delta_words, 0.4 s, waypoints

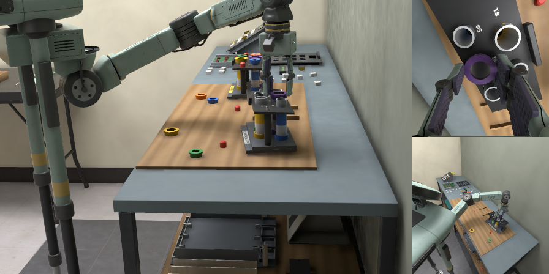R 177 349 1457, 1 100 0, -90 1 43, 44. Base. Camera 502, -1 31 95, 100 5 0

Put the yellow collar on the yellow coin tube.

R up 1 open 15 B500500500
